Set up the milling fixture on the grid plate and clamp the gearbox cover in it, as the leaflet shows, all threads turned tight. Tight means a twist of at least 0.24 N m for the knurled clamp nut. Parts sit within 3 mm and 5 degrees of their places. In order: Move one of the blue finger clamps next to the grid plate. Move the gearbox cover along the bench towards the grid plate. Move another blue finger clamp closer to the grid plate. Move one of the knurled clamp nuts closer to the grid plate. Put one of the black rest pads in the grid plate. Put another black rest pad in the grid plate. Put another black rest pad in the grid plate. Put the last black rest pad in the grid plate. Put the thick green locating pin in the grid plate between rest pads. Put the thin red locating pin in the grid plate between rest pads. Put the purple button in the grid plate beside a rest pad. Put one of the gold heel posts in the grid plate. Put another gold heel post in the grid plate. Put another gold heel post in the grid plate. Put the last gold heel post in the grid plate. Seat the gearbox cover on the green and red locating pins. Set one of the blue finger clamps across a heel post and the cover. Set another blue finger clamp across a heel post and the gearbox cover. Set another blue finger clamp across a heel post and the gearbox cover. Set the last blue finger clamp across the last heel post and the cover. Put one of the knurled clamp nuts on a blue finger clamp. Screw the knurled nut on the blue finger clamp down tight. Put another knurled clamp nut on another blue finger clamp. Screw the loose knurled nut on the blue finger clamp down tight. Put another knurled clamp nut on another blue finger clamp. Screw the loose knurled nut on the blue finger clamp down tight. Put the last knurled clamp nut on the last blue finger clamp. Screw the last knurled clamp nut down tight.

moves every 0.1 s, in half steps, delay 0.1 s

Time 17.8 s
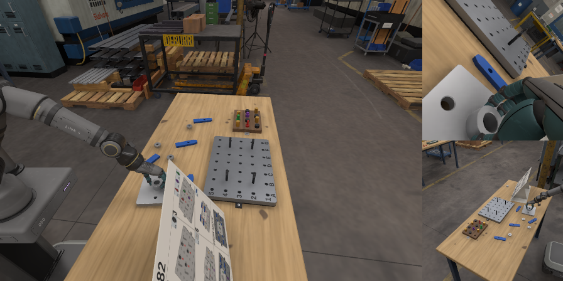C538 R447649379499600500599501489031t513517605i521560605m503560605e355558377

hold
R499498499
R499504499t504531489i497479493m501489496
Rt501511498i498493499m500496499
Rt500499500i500501500m500501500
Rt500499500i500501500m500501500
Rt500499500i500502500m500502500
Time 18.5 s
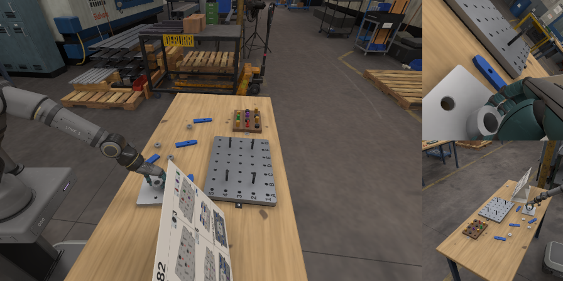C538 R447649379500600500599500489035t513515605i521562606m503562605e355558377

Rt500499500i500502500m500502500
Rt500494500i500505500m500506500
Rt500490499i499511500m501511500
Ri498510500
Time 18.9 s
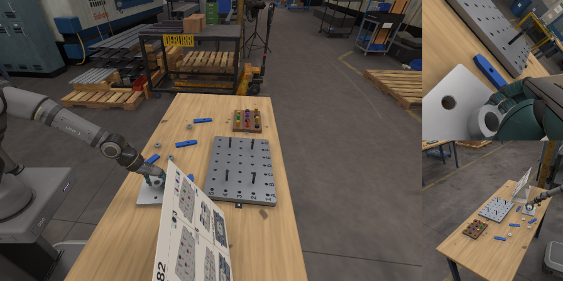C538 R447649379499600500599501489042t513512605i521566606m502566605e355559377

Rt500495500i498505500m501505500
R501496499t500499501i498500500
R501482499t500501501
R500466500t500504500m500497500
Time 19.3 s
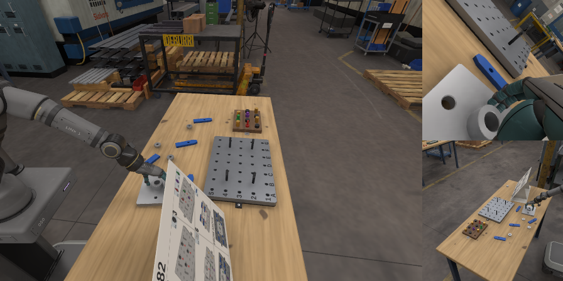C538 R447649379499600500599501489055t513505605i518573606m504573605e355559377

R497444506499508499500i499497500m500495500
R491432519499516499500m500495500
R478438550500526500500t500504500
R465454580500532500500i500497500m500498500
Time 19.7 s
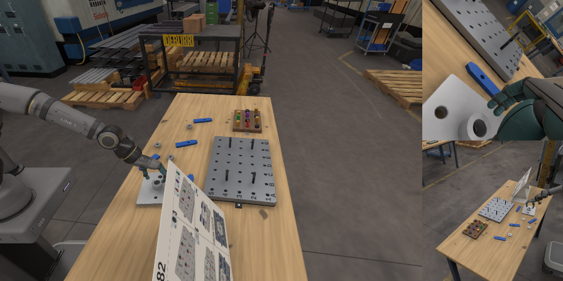C538 R446640381500600500599500484048t513509605i517570606m504569605e351557378

R455484603500536500500t500504500i500498500m500498500
R452508611500538500500t500514498i500492499m500494499
R451528612500538500500t500501500i500499500m500499500
R452540608500538500500t500497500m500501500
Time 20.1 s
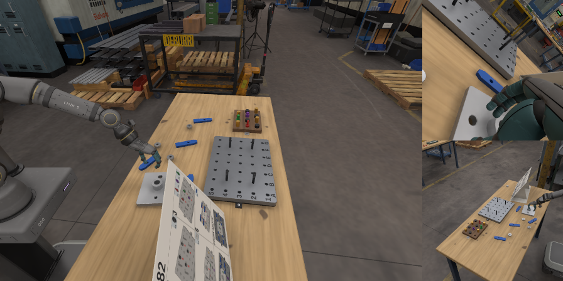C538 R439638397500600500593500465035t513517604i517565605m504565605e344557389

R457546596499534499500
R465550578500530500500m500502500
R476548551500522500500
R487542528500514500500
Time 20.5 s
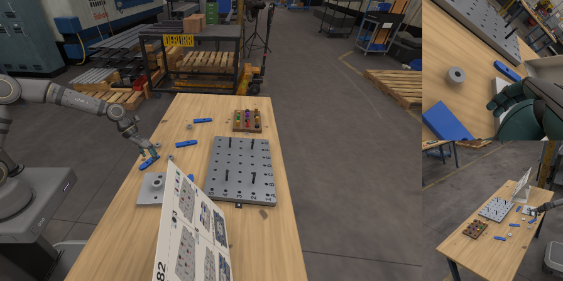C538 R432645413500600500585500447043t513512604i517567606m504567605e340565402

R497528511
hold
hold
R500500497
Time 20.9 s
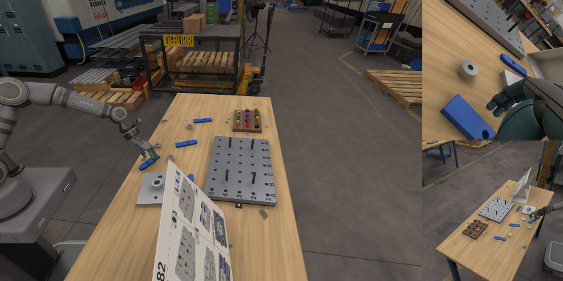C538 R431650416500600500583500444043t513512604i517567606m504567605e340569406

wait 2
R499512499
R497524500501502501500t500503500i500497500m500497500
R497524500t500505500i500494500m500495500
Rt500505500m500495500
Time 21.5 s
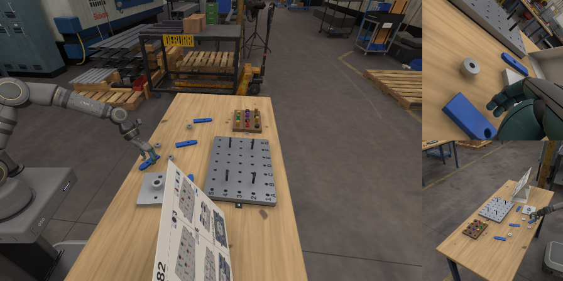C538 R430652416500600500582500443041t513513604i517566606m504566605e341570407

R499504499t500505500i500493500m500495500
Rt500504500i500493500m500495500
Rt500504500i500493500m500495500
Rt500504500i500498499m500495500
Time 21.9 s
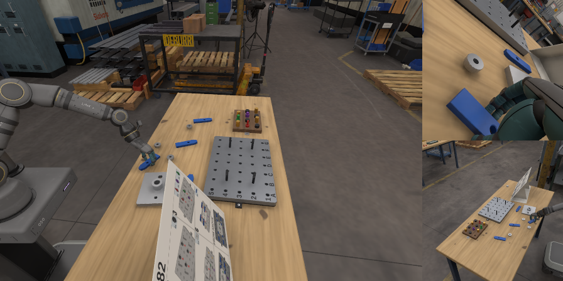C538 R430654416500600500582500443028t513518605i517558606m504559605e341570407

Rt500501500m500495500
Ri500497499m500499500
Rt500506499i500493499m500499499
Rt501512497i500490498m500498498
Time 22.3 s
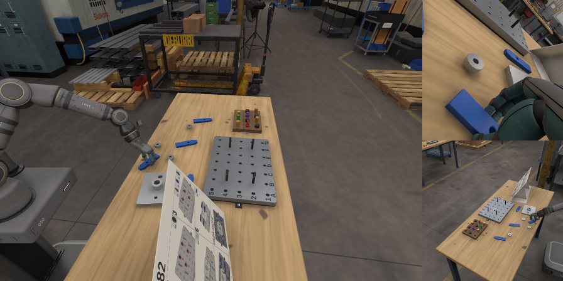C538 R430654416500600500582500443026t513518605i517557605m504557606e341570407

Rt501515496i500490497m500496498
R501496499500498500500
R506480497500494500500i499490497
R519462497500488500500
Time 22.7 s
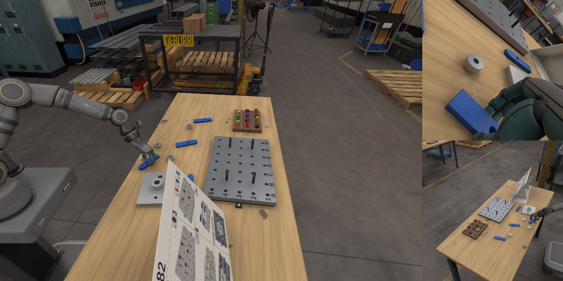C538 R430654416500600500582500443023t513520604i518555605m504556605e341570407

R550450495500478500500
R585448496500468500500
R616462494500460500500
R633476492501458499500
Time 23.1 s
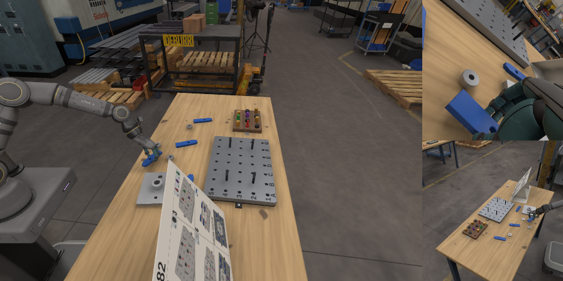C538 R436647416499600500588500452023t513520604i517555605m504556605e344568404

R642494493501456499500
R640506494501456499500
R626522493501458499500
R602534494501464499500
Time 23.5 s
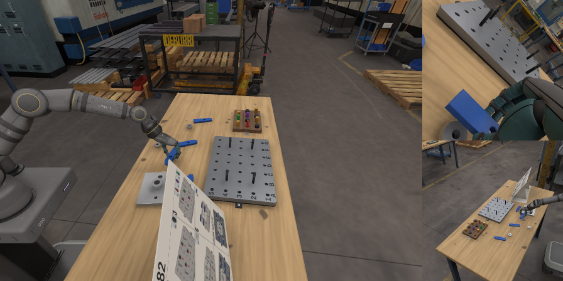C538 R459645415499600499597501475023t513520604i517555605m504556605e361575397

R567542493503472497500
R537540496503482497500
R514528498501490499500
hold
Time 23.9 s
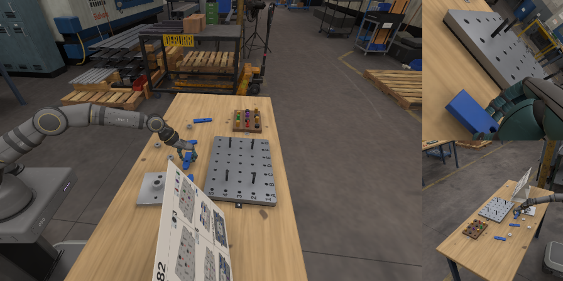C538 R472652415499600500600500492023t513520604i517555605m504556605e373586391

hold
hold
hold
R500498497
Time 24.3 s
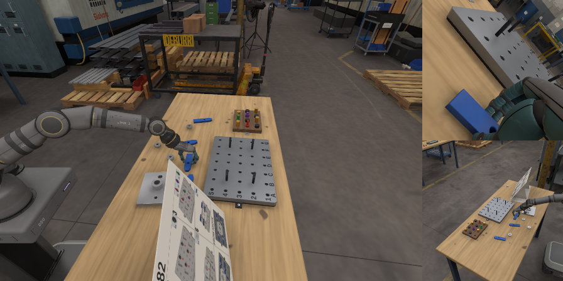C538 R473654415500600500600500494023t513520604i517555605m504556605e374587391

R500500497t501510498i500492498m500497499
Rt500504500i500497500m500499500
Rt500499500i500501500m500501500
Rt500499500i500501500m500502500
Rt500498500i500502500m500502500
Rt500498500i500503500m500503500
Rt500495500i500507500m500506500
Rt500494500i500509500m500508500
hold
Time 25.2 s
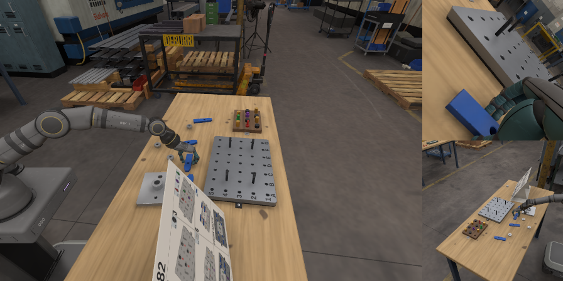C538 R473654415500600500600500494034t513515605i517561606m503562605e374587391

hold
Rt500499500
hold
R499496499t500498500i500502500m500502500
R497482500500498500500
R493466504500494500500t500499500
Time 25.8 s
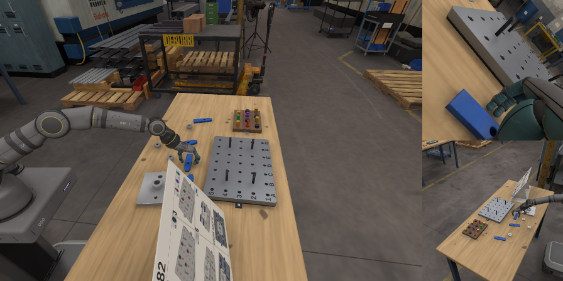C538 R473654415500600500600500494043t512511605i517567606m503567605e374587391

R474450519500488500500
R450444534500480500500
R424454553500474500500
R409466563500472500500
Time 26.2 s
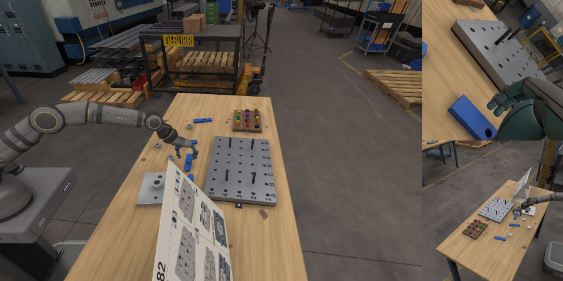C538 R470647417500600500600500500046t512510605i517569606m503569605e371581391

R400480572501470501500
R396488573501470501500
R396496573501470501500
R397502571500470500500
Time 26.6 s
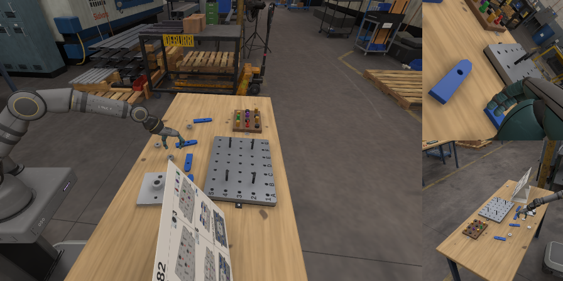C538 R454643429500600500599500517046t512510605i517569606m503569605e361570392

R408512565500472500500
R424520553500476500500
R449526536501484501500
R469528520501490501500
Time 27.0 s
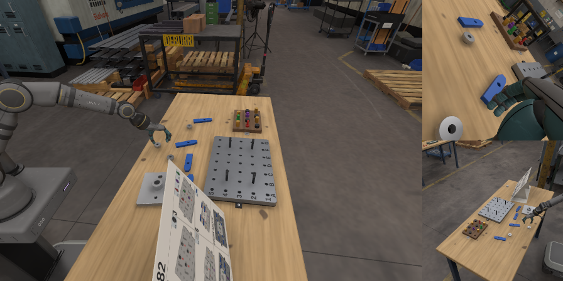C538 R438644440500600500595500533046t512510605i517569606m503569605e353564393

R487522506
R496512501500496500500
hold
hold
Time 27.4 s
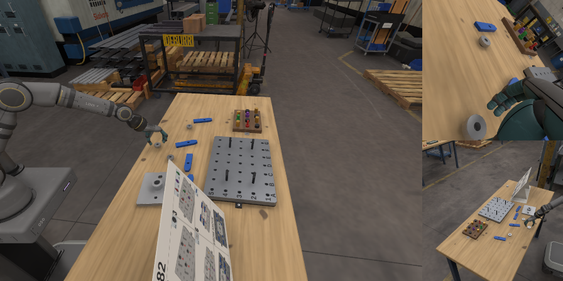C538 R434648443500600500593500537046t512510605i517569606m503569605e352564393

hold
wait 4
R500508497
R499516499
R500524500
